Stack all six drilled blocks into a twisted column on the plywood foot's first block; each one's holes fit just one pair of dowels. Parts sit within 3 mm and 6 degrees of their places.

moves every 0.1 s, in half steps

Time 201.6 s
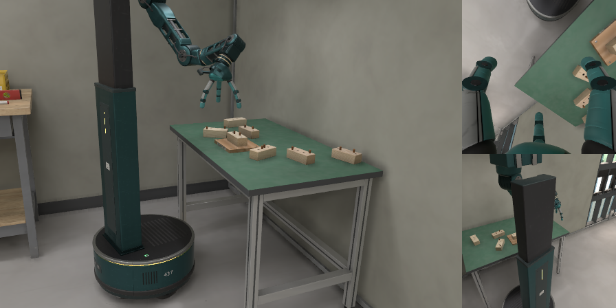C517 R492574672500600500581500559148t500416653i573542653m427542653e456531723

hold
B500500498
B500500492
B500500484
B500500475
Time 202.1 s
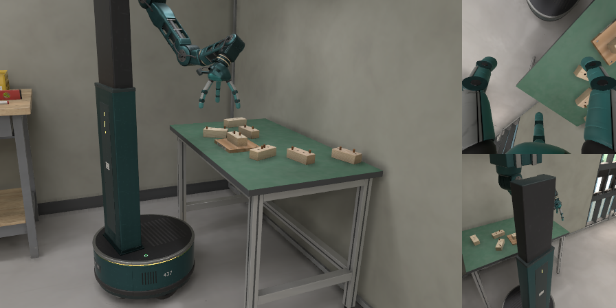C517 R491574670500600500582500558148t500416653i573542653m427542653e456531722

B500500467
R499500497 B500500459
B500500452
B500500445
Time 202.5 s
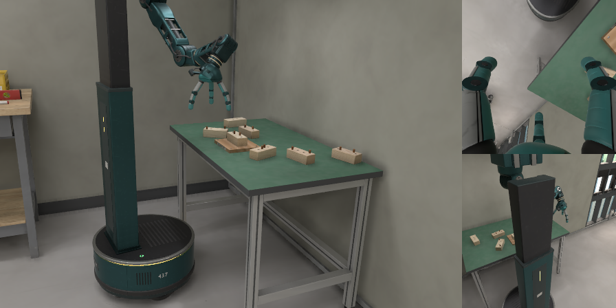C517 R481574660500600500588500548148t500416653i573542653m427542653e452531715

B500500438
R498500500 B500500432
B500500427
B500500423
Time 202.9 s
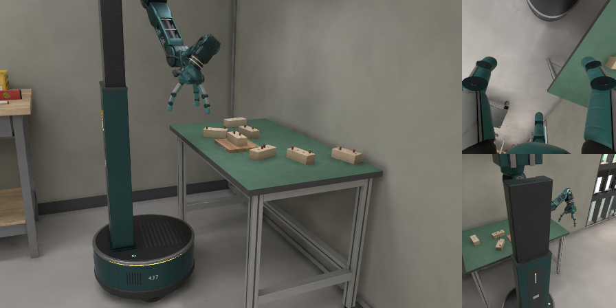C517 R463574645500600500595500531148t500416653i573542653m427542653e445531705

B500500420
B500500416
B500500414
B500500412
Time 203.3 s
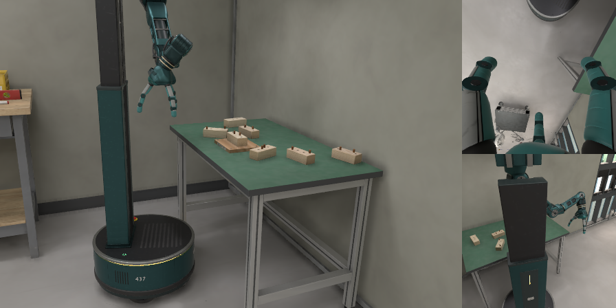C517 R436574632500600500600500508148t500416653i573542653m427542653e433531694

B500500411
B500500412
B500500413
B500500414
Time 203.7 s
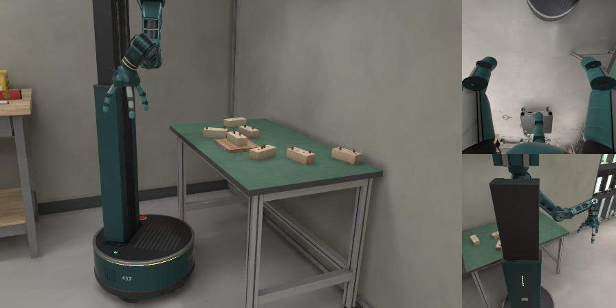C517 R406574625500600500598500483148t500416653i573542653m427542653e418531686

B500500417
B500500420
B500500424
B500500429
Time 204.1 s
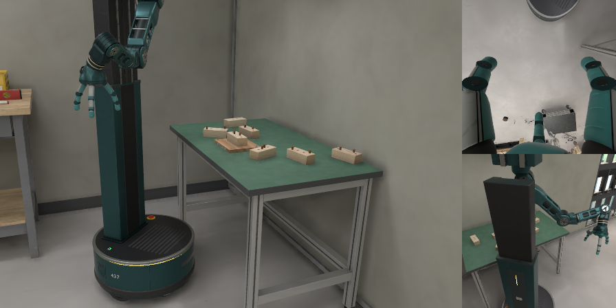C517 R377574625500600500592500461148t500416653i573542653m427542653e403531682

B500500435
B500500441
B500500448
B500500455
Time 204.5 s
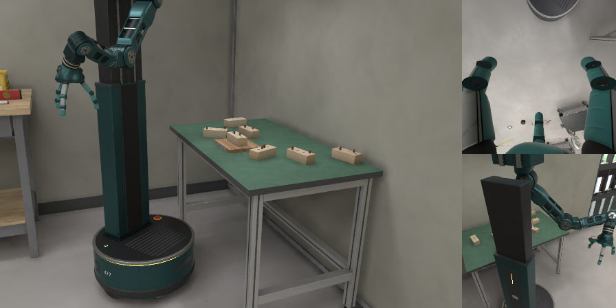C517 R356574630500600500584500445148t500416653i573542653m427542653e391531681

B500500462
R503498500 B500500470
B500500479
B500500487
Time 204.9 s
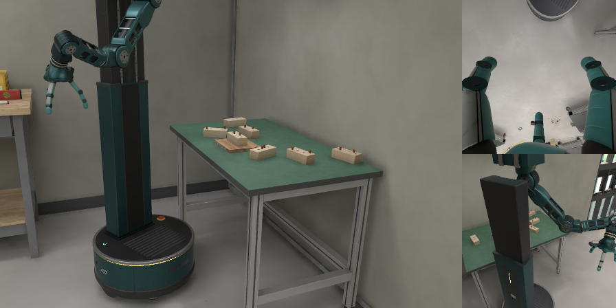C517 R345574634500600500578500438148t500416653i573542653m427542653e385531682

R503500500 B501500493
B509500493
B523500487
B538499477
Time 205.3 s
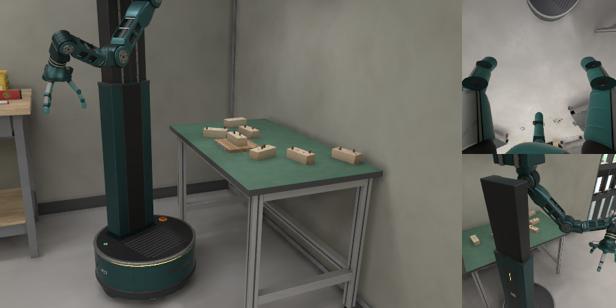C517 R345574633501600500577499436148t500416653i573542653m427542653e386532679

R507502493 B550499469
R507502493 B558498464
B562498463
B560498463
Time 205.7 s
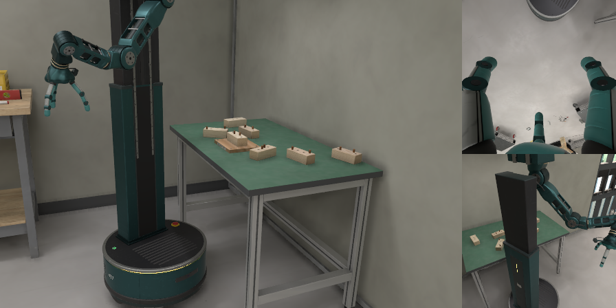C517 R352574623500600500570500429148t500416653i573542653m427542653e396532666

B553498467
B543499473
B529499483
B514500493
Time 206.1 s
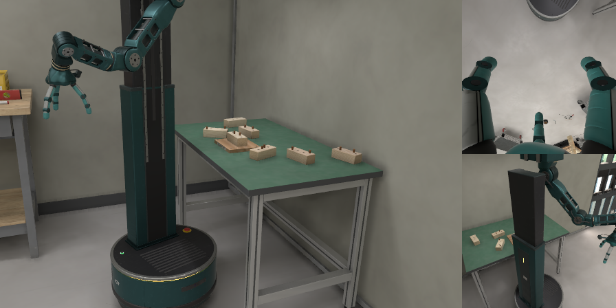C517 R356574614500600500564500423148t500416653i573542653m427542653e404532654

B504500502
R495498507 B503500512
B506500521
R503500497 B510500529
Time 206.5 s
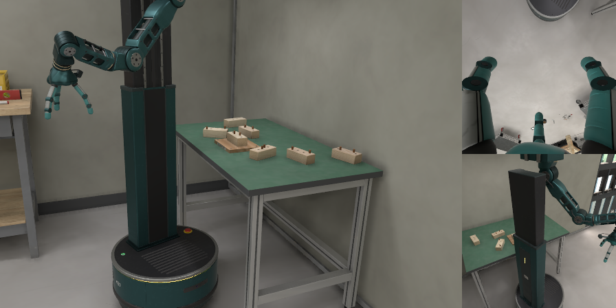C517 R358574612500600500566499425148t500416653i573542653m427542653e407531651

B513500538
R508502493 B516500546
B518501554
R501498503 B520501561
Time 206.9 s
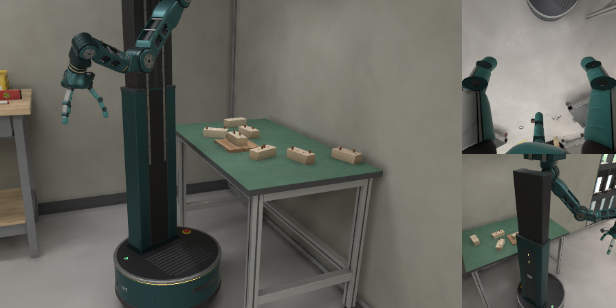C517 R377575599500600500575500434148t500416653i573542653m427542653e419531645

B522501567
B525501572
R504500498 B526502578
B528502582
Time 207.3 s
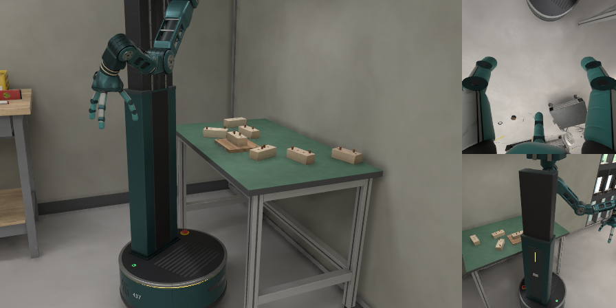C517 R409574585500600500587500450148t500416653i573542653m427542653e441532638

B528502585
B530502587
B529503589
B530503589
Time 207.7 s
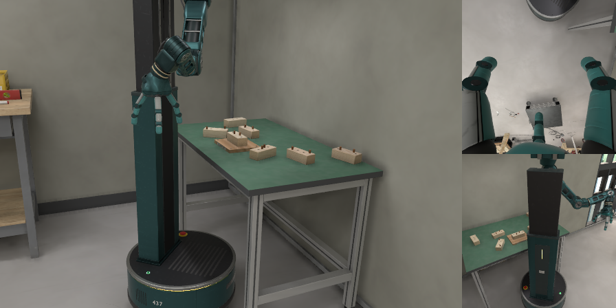C517 R450574576500600500596500473148t500416653i573542653m427542653e468531636

R503500501 B529503588
B529502584
B528502582
B527502579
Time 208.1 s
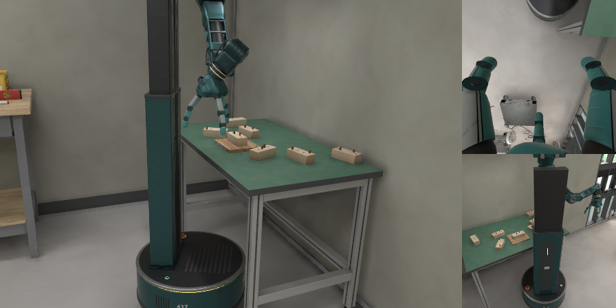C517 R493574578500600500600500497148t500416653i573542653m427542653e496531641

B526502576
B524502569
R498500500 B521502563
B519502556
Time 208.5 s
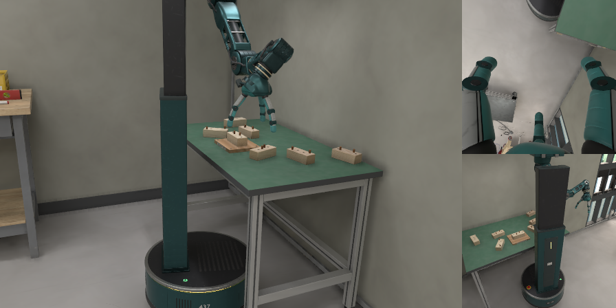C517 R527574588500600500598500517148t500416653i573542653m427542653e517531649

B517501549
R496498500 B514501540
B511501533
R496500498 B509501525
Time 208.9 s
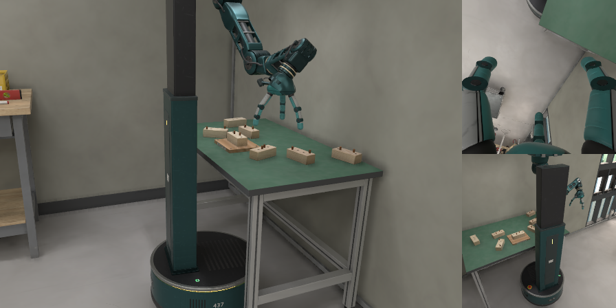C517 R544574596500600500596500528148t500416653i573542653m427542653e529531657

R496500498 B506501517
hold
hold
hold
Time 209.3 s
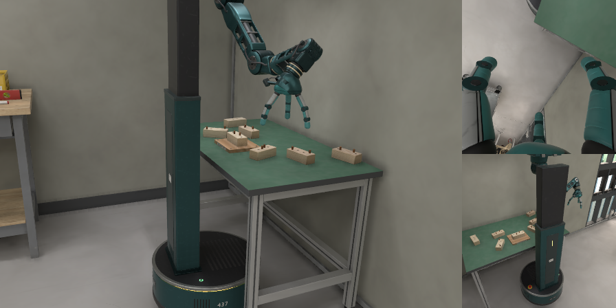C517 R550574600500600500595500532148t500416653i573542653m427542653e531531659

R522508505494496498500t500505500i496498500m504498500 B500500500
R551518514488492495500t500510500i491495500m509495500
R585532530484496491500t500511500i490494500m510494500
R602538540483506485500t500509500i491495500m509495500
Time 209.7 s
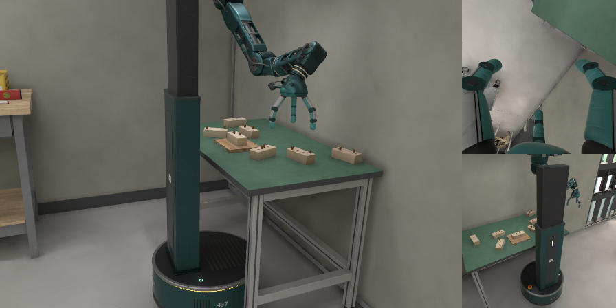C517 R559578602503600493594499535132t500425653i564537653m436537653e534533663

R610544549483522479500t500507500i497498500m503498500
R610546551487534471500t500505500i497498500m503498500
R606546559493542466500t500504500i497498500m503498500
R599544566500548464500t500499500
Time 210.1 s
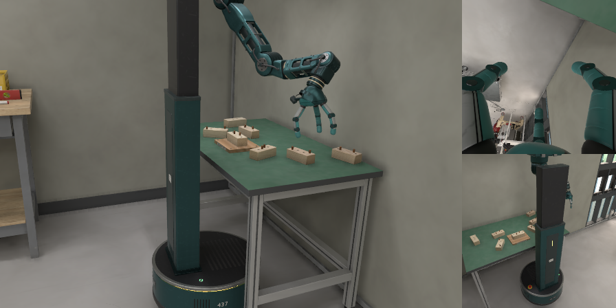C517 R582587612518597482598485516119t500433653i559534653m441534653e541534670

R593546580506552464500t500501500m502499500
R582544592511556466500i495497500m505497500
R570544603519560471500t500513500i482490500m518490500
R555542611525562475500t500502500i497498500m503498500
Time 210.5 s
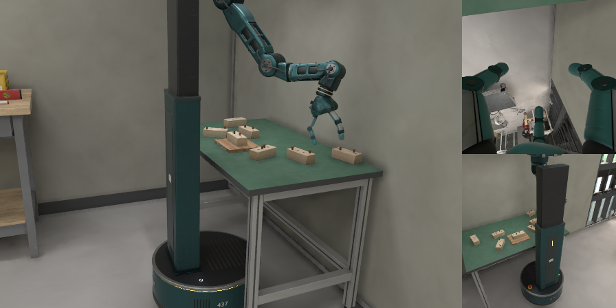C517 R600596630531592477590464476106t500437653i552530653m448530653e544535677

R539542618527562483500t500497499i505503499m495503499
R523540621530560489500
R509536624532558497500t500497500
R495536626532554505500i502501500m498501500
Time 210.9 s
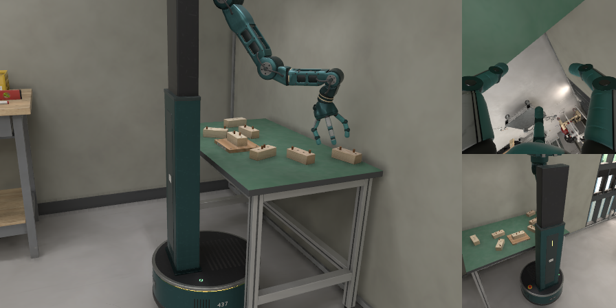C517 R606604651531593481570464439113t500434652i556532652m444532652e543539685

R479532625530548511500
R467530623527544515500
R453528618525540521500
R445528612521536523500
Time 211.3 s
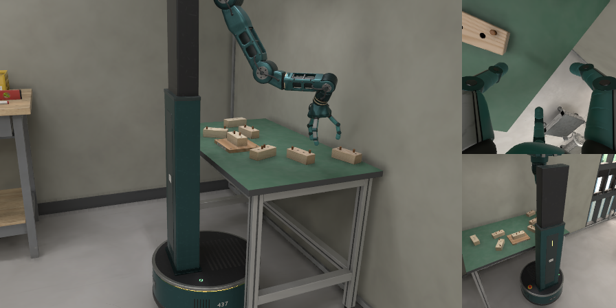C517 R599611680514599492544487411115t500434653i557533652m443533652e538545693

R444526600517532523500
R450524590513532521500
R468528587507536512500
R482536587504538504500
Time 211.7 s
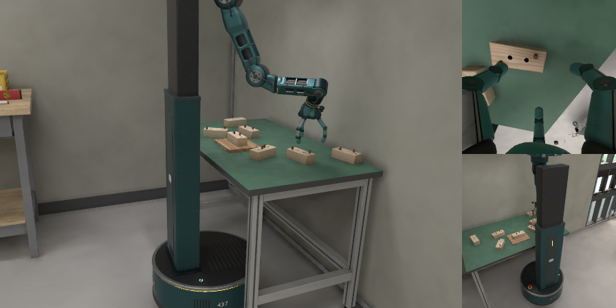C517 R589616700500600499523499403115t500434653i557533652m443533652e530549700

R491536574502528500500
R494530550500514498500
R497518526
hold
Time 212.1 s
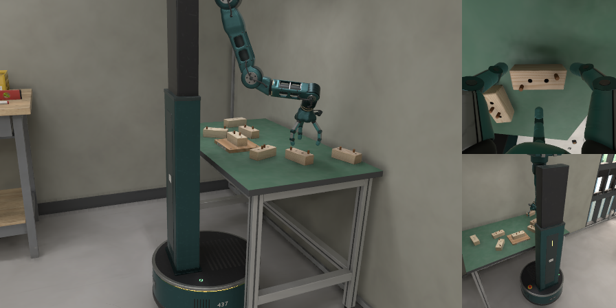C517 R588622711500600499509500400115t500434653i557533652m443533652e526551704

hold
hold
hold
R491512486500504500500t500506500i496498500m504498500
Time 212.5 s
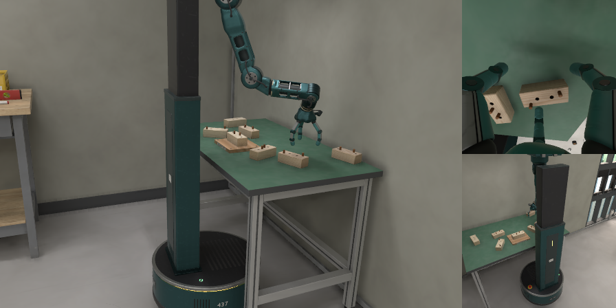C517 R588623712500600500509500400115t500434653i557533652m443533652e526551704

R483528473500508500500t500511500i492495500m509495500
R483554473500508500500t500512500i489494500m511494500
R491572484500506500500i489494500m511494500
R496570492t500504500i489494500m511494500
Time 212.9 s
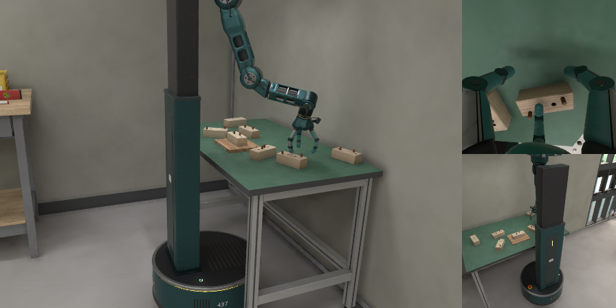C517 R585630707500600500505500400094t500445653i548528652m452528652e526551703

R498556498t500503499i490494500m511494501
R498552500t500505500i490494500m512493504
R508504500500500502500t500501500i504502500m500500506
R510502500i507504500m499501508
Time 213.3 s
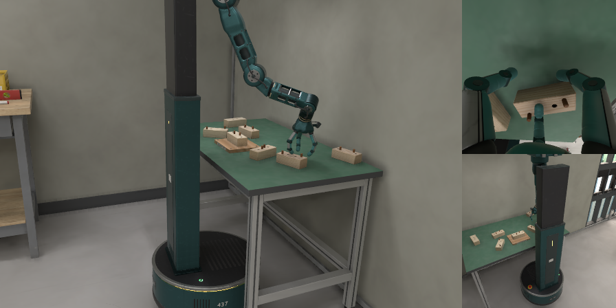C517 R584633706494600495503496400077t500450653i537521652m458524649e530549702

Rm496502505
hold
Rm501499503
hold
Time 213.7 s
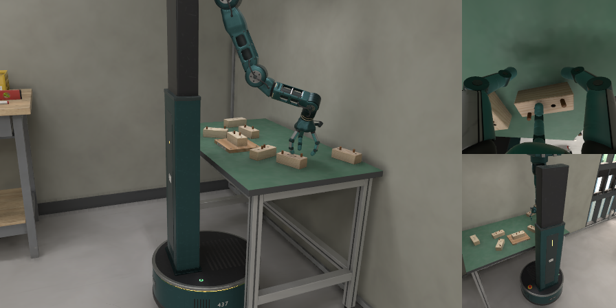C517 R586633707494600496503496400086t500449653i544525652m455526652e531549702

R500510498m501499502
R502510500
R502508500m500500502
R500506500
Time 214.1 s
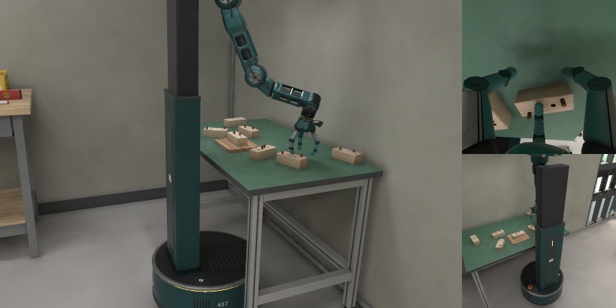C517 R586633707494600497503497400086t500449653i544525652m455526653e530550702

R498504500
R498504500
R498502500
R498500500m501499500
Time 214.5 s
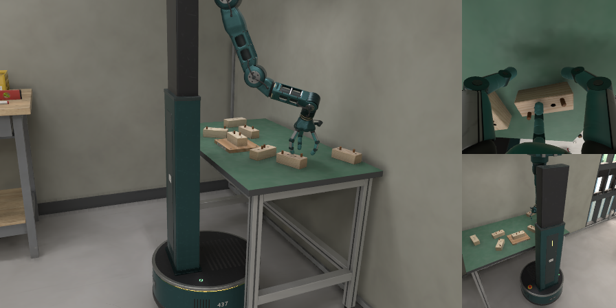C517 R586632707495600497503497400086t500449653i544525652m455526654e529550703

hold
R500496500t500495500i504503500m497502500
R498486498t500489500i509505500m491505500
R494474496t500486500i512507500m487508499
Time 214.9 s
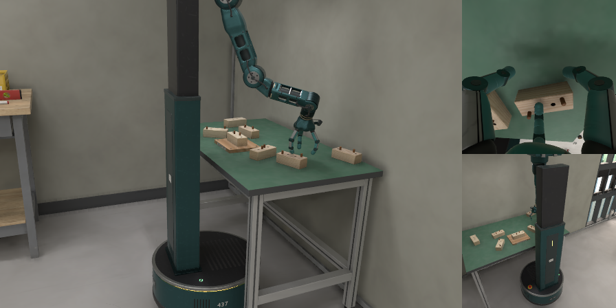C517 R586631707496600498503498400095t500444653i548528653m452528654e528550703

R488466489500498498500m490506499
R481464481500492498500m495503499
R473468471502484496500
R467478467504478496500
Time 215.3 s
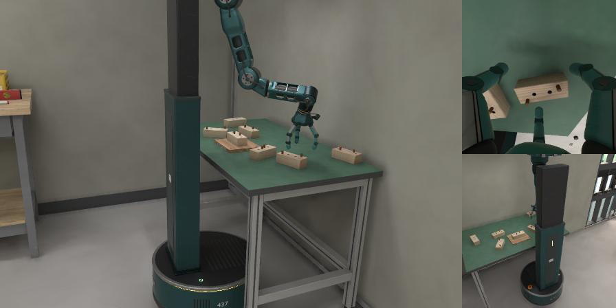C517 R583625704497600498507498400115t500434653i556532653m443533653e522552702

R469492467504474496500
R473502471502474496500
R483510479502482496500
R490510490
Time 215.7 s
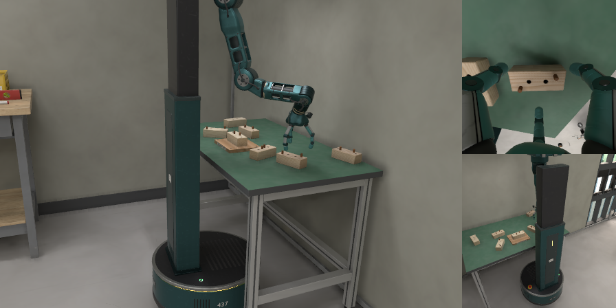C517 R577623698501600500524500403115t500434653i556533652m443533653e519553701

hold
R498502500
R500502500
hold
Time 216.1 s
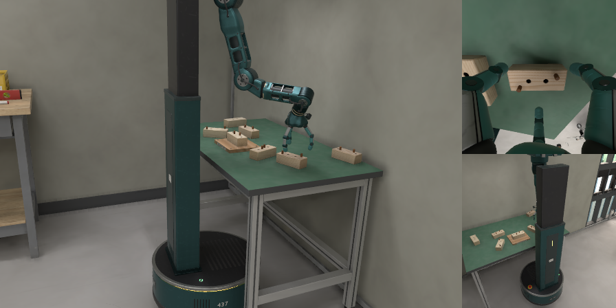C517 R576625697502600501525500403115t500434653i556533652m443533653e519553701

R500500500500498500500
hold
hold
R500518502498500502500t500506500i496498500m503498500
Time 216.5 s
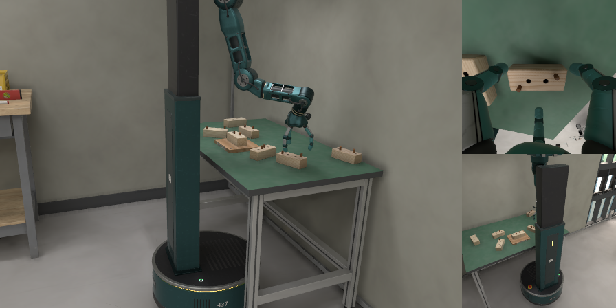C517 R576625697502600501526500404115t500434653i556533652m443533653e519553701

R498536504t500511500i491495500m508495500
R498554504t500512500i490494500m510494500
R500560502500502500500i490494500m510494500
R500554500t500504500i490494500m510494500
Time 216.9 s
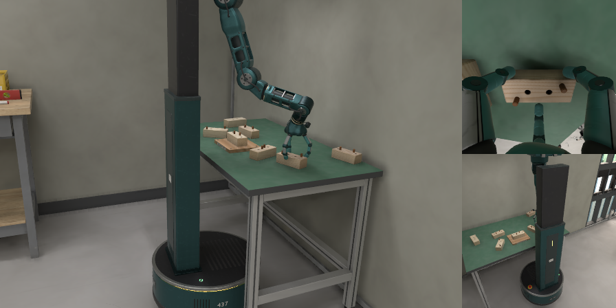C517 R576636697500600500525500403089t500447653i545526652m454527653e522552700

R500540500500500500500t500503500i490494500m510494500
R500520500t500505500i490494500m510494500
Rt500508500i496497500m499500500
Rt500512500i501501500
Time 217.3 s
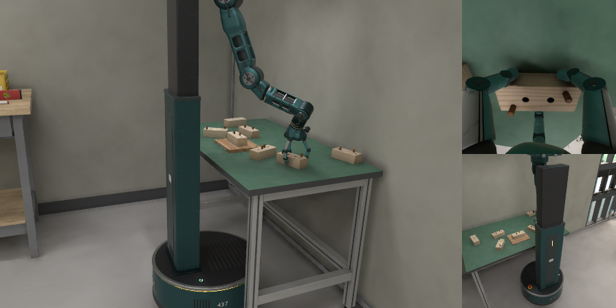C517 R576640697500600500526500403076t500453653i538522653m458524653e525551699

Rt500504499i493496498m508496498
Rt500511497i481489494m522487494
Rt500519494i470483488m533481488
R498496500t500521494i470483487m535480487
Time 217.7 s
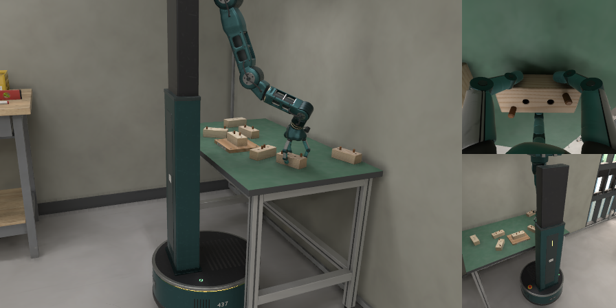C517 R576640697500600500526500403064t500463651i530517651m458524652e525551699

R496474506i474485489
R487450513t500513496
R468432537t500511496
R449424558
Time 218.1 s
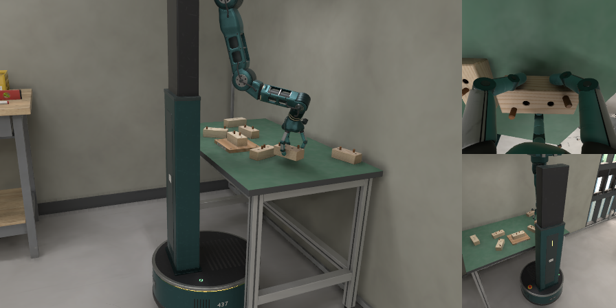C517 R573631701501600500526500403059t500467650i525514649m456525653e517554703

R433430575498500502500
R424442585
R418456591
R418466593
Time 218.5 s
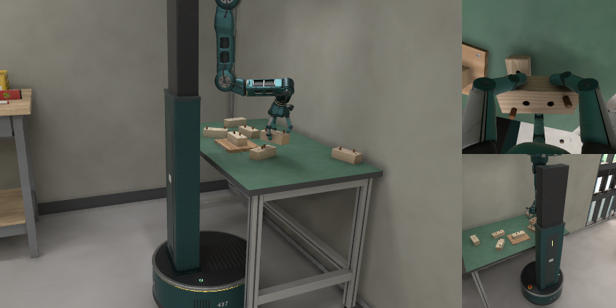C517 R558619717500600499526499403059t500467650i525514649m456525653e498556709

R416472594
R416478594
R416482594502500502500
R416488596
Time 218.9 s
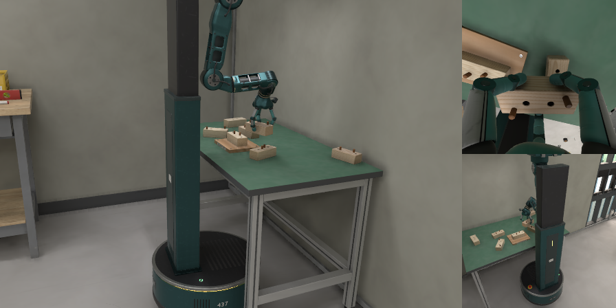C517 R541614737500600498526498403059t500467650i525514649m456525653e482554705

R416494596500500502500
R414500596
R418506593
R426512583
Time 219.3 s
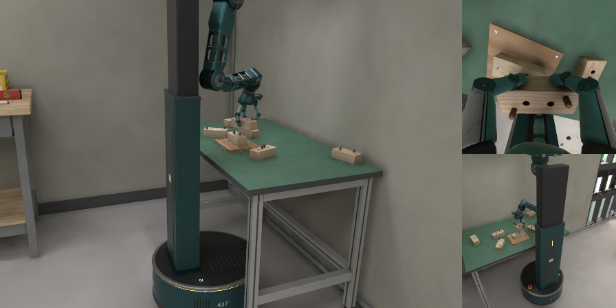C517 R524613756499600497526497403059t500467650i525514649m456525653e483553693

R445520564
R466524541502500502500
R485520519
R496510508
